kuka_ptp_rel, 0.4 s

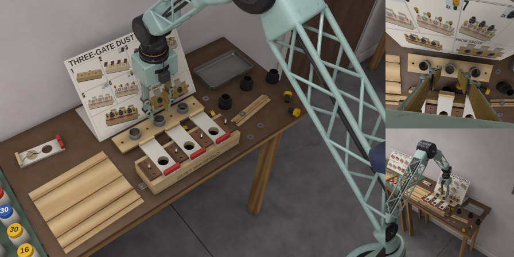R joints -5 46 91 0 44 6, 878 81 93, 0 0 -100, -1 -100 0, 57. Torso joints 153. Camera 69 573 1117, 50 -40 -77, -61 -79 1

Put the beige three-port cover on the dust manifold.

PTP_REL {A1 0.06, A2 1.05, A3 0.29, A4 -0.01, A5 -1.35, A6 -0.05}
